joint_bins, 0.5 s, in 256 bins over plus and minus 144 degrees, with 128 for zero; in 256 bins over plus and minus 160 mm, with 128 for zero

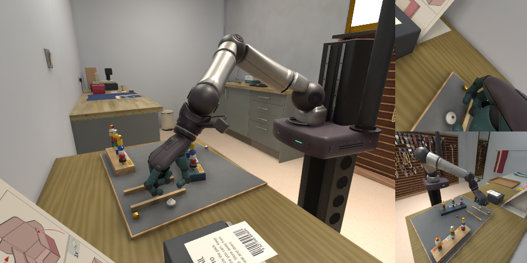R joints 16 59 60 85 -86 40 55, 647 227 48, 0 0 -100, 95 31 0, 22, tips 17 21 106, 17 72 108, 7 44 74, -10 40 66, -22 39 59. Torso joints 659. Base. Camera 703 667 334, -27 -92 -30, -96 29 -2

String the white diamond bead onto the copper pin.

128 129 128 128 127 127 127 59 128 128 128 128 128 128 128 128 128 128 128 128 128 128 128 128 128 128 128
